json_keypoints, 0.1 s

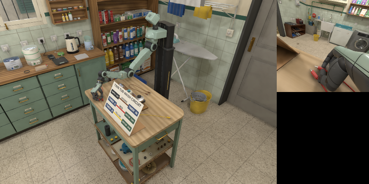R 833 280 5, -4 39 -92, 98 21 5, 0, tips 23 42 128, 25 65 131, 8 54 76, -13 51 67. Base. Camera 1125 1675 1077, -38 -72 -58, -88 47 -1
{"arm": {"points": [837.8, 233.1, 115.1, 823.4, 277.8, 4.2, 843.0, 282.0, 5.2], "thumb": [22.5, 42.3, 128.5], "index": [24.7, 65.3, 131.3], "middle": [8.4, 54.0, 76.2], "ring": [-13.5, 50.8, 67.4]}, "base": [0.0, 0.0, 0.000]}

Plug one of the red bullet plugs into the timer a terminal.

{"arm": {"points": [837.8, 233.1, 127.6, 823.3, 277.9, 16.7, 843.3, 282.2, 17.7], "thumb": [23.5, 53.3, 123.5], "index": [26.7, 53.8, 124.8], "middle": [8.4, 54.5, 74.8], "ring": [-13.5, 51.8, 66.5]}}
